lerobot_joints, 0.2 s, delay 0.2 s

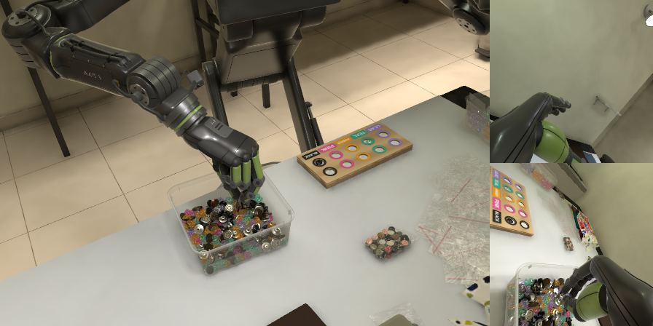R joints 58 63 -69 108 77 -42 -21, 499 -212 82, 24 0 -97, 51 85 13, 0, tips 15 38 124, 24 52 125, 6 54 124, -10 41 60, -22 40 54. L joints 38 39 -16 120 46 -44 89, 544 131 390, 38 -92 -12, -91 -35 -22, 96, tips 15 12 123, 21 -106 124, 4 -106 125, -13 -107 122, -28 -104 102. Torso joints 342. Camera 1066 -311 602, -77 15 -62, 26 96 -9
{"right_j1.pos": 58.4, "right_j2.pos": 62.6, "right_j3.pos": -68.8, "right_j4.pos": 107.6, "right_j5.pos": 77.5, "right_j6.pos": -41.7, "right_j7.pos": -20.9, "right_grip.pos": 0, "right_thumb_x.pos": 14.6, "right_thumb_y.pos": 37.6, "right_thumb_z.pos": 123.6, "right_index_x.pos": 23.7, "right_index_y.pos": 52.3, "right_index_z.pos": 124.9, "right_middle_x.pos": 5.7, "right_middle_y.pos": 53.7, "right_middle_z.pos": 124.5, "right_ring_x.pos": -9.7, "right_ring_y.pos": 40.9, "right_ring_z.pos": 60.2, "right_little_x.pos": -21.7, "right_little_y.pos": 40.3, "right_little_z.pos": 54.1, "left_j1.pos": 38.3, "left_j2.pos": 38.6, "left_j3.pos": -15.8, "left_j4.pos": 119.8, "left_j5.pos": 46.3, "left_j6.pos": -44.1, "left_j7.pos": 88.6, "left_grip.pos": 100, "left_thumb_x.pos": 15.0, "left_thumb_y.pos": 12.0, "left_thumb_z.pos": 123.1, "left_index_x.pos": 21.1, "left_index_y.pos": -105.6, "left_index_z.pos": 124.2, "left_middle_x.pos": 4.0, "left_middle_y.pos": -106.2, "left_middle_z.pos": 125.3, "left_ring_x.pos": -12.6, "left_ring_y.pos": -106.9, "left_ring_z.pos": 121.5, "left_little_x.pos": -28.1, "left_little_y.pos": -104.4, "left_little_z.pos": 102.2, "t1.pos": 342.2}

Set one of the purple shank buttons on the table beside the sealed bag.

{"right_j1.pos": 65.4, "right_j2.pos": 47.0, "right_j3.pos": -70.9, "right_j4.pos": 94.9, "right_j5.pos": 95.0, "right_j6.pos": -54.1, "right_j7.pos": -56.8, "right_grip.pos": 0, "right_thumb_x.pos": 15.2, "right_thumb_y.pos": 40.6, "right_thumb_z.pos": 122.7, "right_index_x.pos": 23.3, "right_index_y.pos": 50.6, "right_index_z.pos": 124.3, "right_middle_x.pos": 6.5, "right_middle_y.pos": 52.6, "right_middle_z.pos": 123.9, "right_ring_x.pos": -9.8, "right_ring_y.pos": 40.9, "right_ring_z.pos": 60.4, "right_little_x.pos": -21.5, "right_little_y.pos": 40.4, "right_little_z.pos": 54.2, "left_j1.pos": 38.3, "left_j2.pos": 38.6, "left_j3.pos": -15.7, "left_j4.pos": 119.8, "left_j5.pos": 46.3, "left_j6.pos": -44.1, "left_j7.pos": 88.7, "left_grip.pos": 100, "left_thumb_x.pos": 15.0, "left_thumb_y.pos": 11.9, "left_thumb_z.pos": 123.1, "left_index_x.pos": 21.1, "left_index_y.pos": -105.6, "left_index_z.pos": 124.2, "left_middle_x.pos": 4.0, "left_middle_y.pos": -106.2, "left_middle_z.pos": 125.3, "left_ring_x.pos": -12.6, "left_ring_y.pos": -106.9, "left_ring_z.pos": 121.5, "left_little_x.pos": -28.1, "left_little_y.pos": -104.4, "left_little_z.pos": 102.2, "t1.pos": 342.2}
